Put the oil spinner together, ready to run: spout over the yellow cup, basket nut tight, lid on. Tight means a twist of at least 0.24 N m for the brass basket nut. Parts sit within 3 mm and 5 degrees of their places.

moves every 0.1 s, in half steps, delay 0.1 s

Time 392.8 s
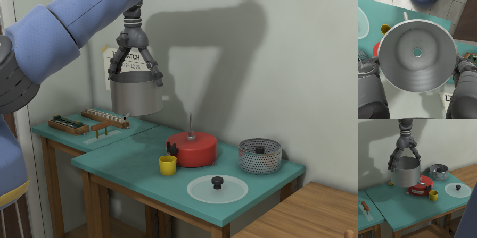C519 R465599659500600500419500558152t500402672i515598673m485599673e509485563

R595480478500530500500e530506452
R598484477499530497500e528510456
R598486477499528497500e526512459
R595488478499528497500e527514462
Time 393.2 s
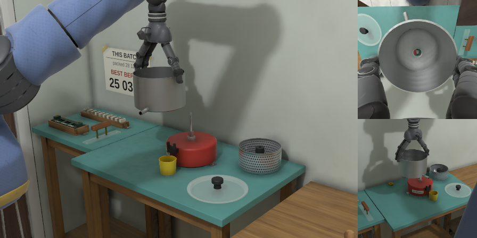C519 R485595654499600500434499575152t500402672i515598673m485598673e515484551

R588498479501526498500e525516468
R576506481501524498500e523520476
R551512487499518497500e517520488
R526514493499512497500e512518499
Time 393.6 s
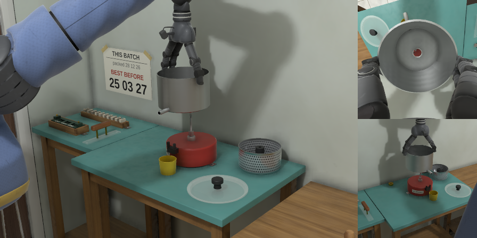C519 R505595650499600500449499586152t500402672i515598673m485598673e520487543

R506508496e505512503
R498500499500502500500e503506504
hold
hold
